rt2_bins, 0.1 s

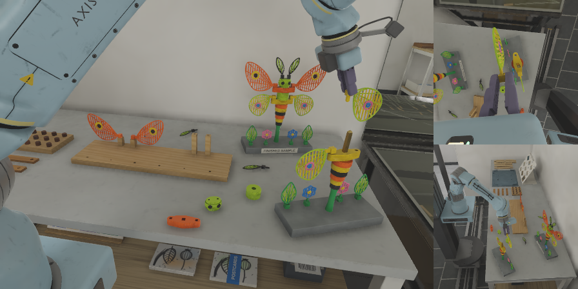R 478 -503 318, 14 -42 -90, -95 -32 0, 11. Base. Camera -126 -317 464, 88 13 -45, 16 -99 4

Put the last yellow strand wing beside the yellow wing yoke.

0 123 120 117 127 127 131 224 128 128 128
